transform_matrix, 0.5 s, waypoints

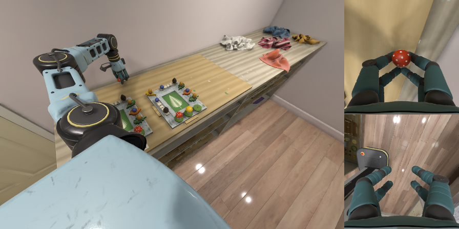R 308 -397 970, 0 0 -100, 19 -98 0, 40, tips 18 -28 131, 19 28 131, -19 28 131, -19 -28 131. L 305 716 887, 0 0 -100, -4 100 0, 12, tips 19 14 130, 19 -15 131, -19 -8 127, -19 5 128. Base. Head 46 53. Camera 103 55 1344, 41 43 -80, 72 -69 0
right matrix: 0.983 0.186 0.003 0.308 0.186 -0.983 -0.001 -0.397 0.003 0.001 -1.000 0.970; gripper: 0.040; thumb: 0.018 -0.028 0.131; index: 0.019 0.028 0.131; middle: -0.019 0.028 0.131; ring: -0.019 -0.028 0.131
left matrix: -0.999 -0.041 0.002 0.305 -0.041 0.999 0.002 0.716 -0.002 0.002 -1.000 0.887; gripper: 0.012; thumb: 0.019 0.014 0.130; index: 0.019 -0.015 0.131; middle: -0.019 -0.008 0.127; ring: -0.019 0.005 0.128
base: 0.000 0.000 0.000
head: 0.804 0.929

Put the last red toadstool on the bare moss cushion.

right matrix: 0.983 0.186 0.004 0.308 0.186 -0.983 0.002 -0.397 0.004 -0.001 -1.000 0.970; gripper: 0.039
left matrix: -0.978 0.208 0.001 0.365 0.208 0.978 -0.003 0.547 -0.002 -0.003 -1.000 0.943; gripper: 0.000; thumb: 0.019 0.006 0.128; index: 0.019 -0.002 0.126; middle: -0.019 -0.005 0.126; ring: -0.019 0.003 0.126
head: 0.802 0.929
